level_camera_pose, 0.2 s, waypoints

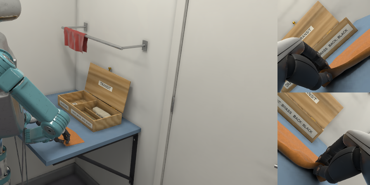R -320 851 1395, 39 83 40, 58 -56 59, 0, tips 17 39 124, 21 51 126, 5 46 124. L -447 852 1534, 43 83 36, -64 56 -52, 0, tips 15 -42 123, 21 -54 125, 4 -52 123. Base. Camera 1675, 3 36 93, 100 -9 0
R420713599539583540558444559000t500500500i500500500m500500500 L388713634543583536436556448000t500500500i500500500m500500500 B500500500

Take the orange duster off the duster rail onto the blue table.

R420713599538584539559446560000t502526488i498482491m500496497 Lt503478489i499516492m500504497
